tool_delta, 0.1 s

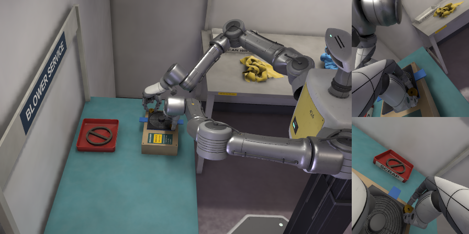R -51 1072 1291, 0 100 0, -100 0 5, 10, tips 15 32 134, 17 68 135, 7 48 68, -11 47 60. L 52 1073 1186, 0 100 0, 11 0 -99, 10, tips 16 -32 134, 17 -68 135, 7 -49 67, -11 -46 61. Base. Camera 1162, 4 65 76, 100 -6 0

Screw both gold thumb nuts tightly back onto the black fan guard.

R500500500500500500490t501514497i501488496m500500500r500500500 L500500500500500499490t501488496i501511496m500500500r500500500 B500500500
